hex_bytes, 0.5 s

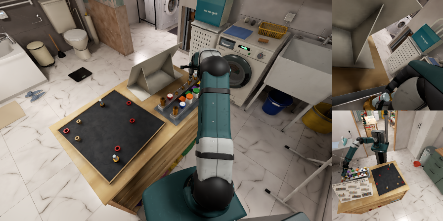R 168 663 822, 0 100 0, 8 0 100, 4, tips 16 33 123, 16 58 125, 6 45 63. Base. Head -18 52. Camera 778, 0 79 62, 100 0 0

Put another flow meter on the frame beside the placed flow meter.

8057EE84E800800800FFF7EA7BB80D7F4842813801806811800800800800800
